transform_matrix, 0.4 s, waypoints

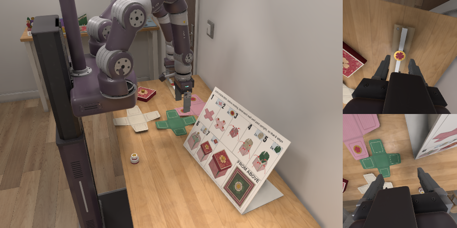R 343 -97 175, -1 0 -100, 0 -100 0, 94. L 457 379 66, 1 0 -100, 100 -7 1, 52. Base. Camera -44 -1127 835, 26 80 -55, 95 -31 -1
right matrix: 1.000 0.000 -0.005 0.343 0.000 -1.000 -0.004 -0.097 -0.005 0.004 -1.000 0.175; gripper: 0.094
left matrix: 0.066 0.998 0.006 0.457 0.998 -0.066 -0.003 0.379 -0.002 0.006 -1.000 0.066; gripper: 0.052
base: 0.000 0.000 0.000

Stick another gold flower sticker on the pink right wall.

right matrix: 1.000 0.000 -0.006 0.343 0.000 -1.000 -0.003 -0.097 -0.006 0.003 -1.000 0.175
left matrix: 0.067 0.998 -0.003 0.457 0.998 -0.067 0.000 0.376 0.000 -0.003 -1.000 0.026
